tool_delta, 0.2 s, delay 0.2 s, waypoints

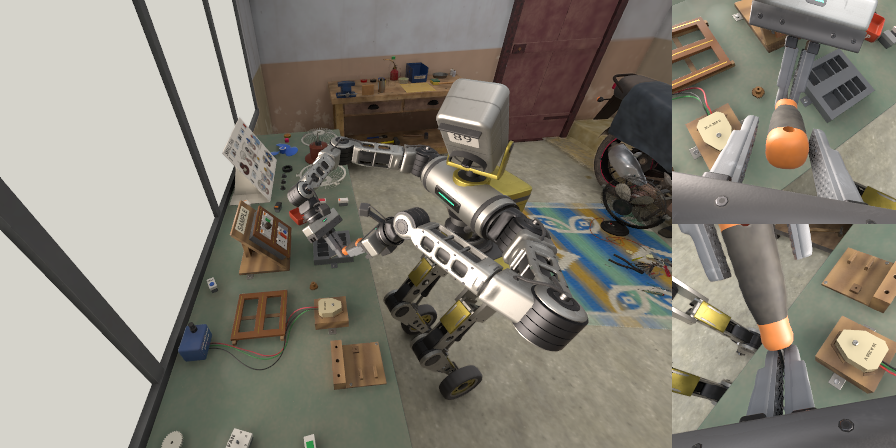R -12 632 643, 54 71 -45, -64 0 -77, 4. L 35 574 601, -53 73 43, 63 0 77, 46. Base. Camera 808, -3 63 77, 100 5 0

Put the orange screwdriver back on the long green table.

R500500500500499499496 L500500489501500500500 B500500500
